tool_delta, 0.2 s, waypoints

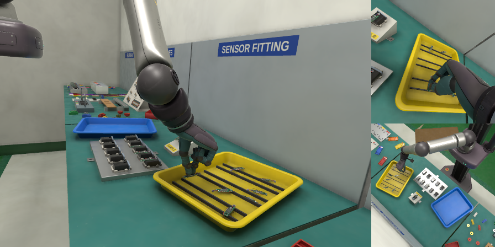R 33 237 525, -6 99 10, 89 0 46, 0, tips 14 39 124, 17 51 126, 6 45 63, -10 42 56, -22 42 51. Base. Camera 1096, 2 23 97, 100 -7 0

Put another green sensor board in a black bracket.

R558489492500501502500t502513496i502487495m500500500r500499501l501500500 B500500500
